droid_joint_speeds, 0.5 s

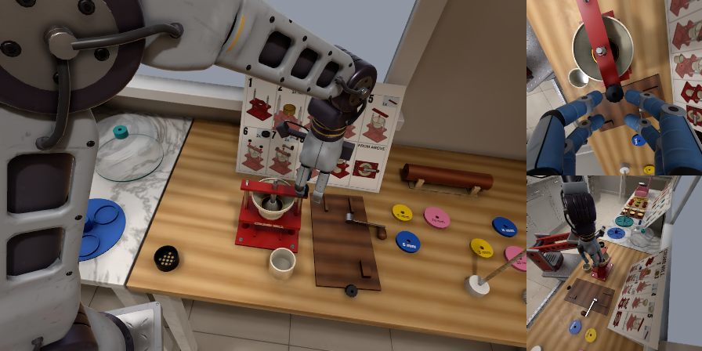R joints 66 18 104 0 58 -31, 506 -468 203, 0 -1 -100, 82 -57 0, 28, tips 18 -22 147, 18 22 147, -18 22 146, -18 -22 146. Torso joints 345. Base. Camera 126 -239 708, 63 -20 -75, -23 -97 7

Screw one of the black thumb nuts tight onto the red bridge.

[-0.07, 0.04, -0.04, 0.00, 0.01, -2.13, 0.78, 0.000, 0.000, 0.000, 0.000, 0.000, 0.000, 0.000, 0.000, 0.000, 0.000, 0.000, 0.000, 0.000, 0.000, 0.000, 0.000]
